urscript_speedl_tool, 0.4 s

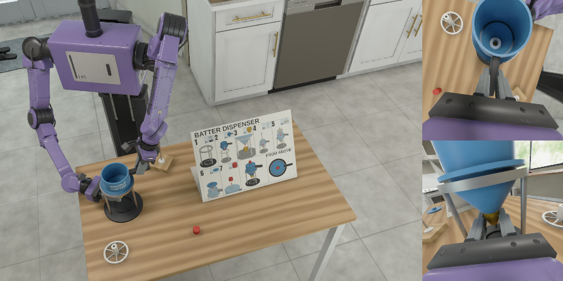R -355 1289 903, 96 -1 -27, -27 0 -96, 30. L -267 1175 937, -34 93 -13, -37 -1 93, 17. Base. Camera 2132, 0 74 68, 100 0 0

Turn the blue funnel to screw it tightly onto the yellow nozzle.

speedl(in_tool([0.000, 0.000, 0.000, 0.00, 0.00, 0.00]), a=5) # right
rq_move(255) # right
speedl(in_tool([0.001, -0.012, -0.001, -0.05, 0.00, 0.11]), a=5) # left
rq_move(255) # left
set_base([0.000, 0.000, 0.000])
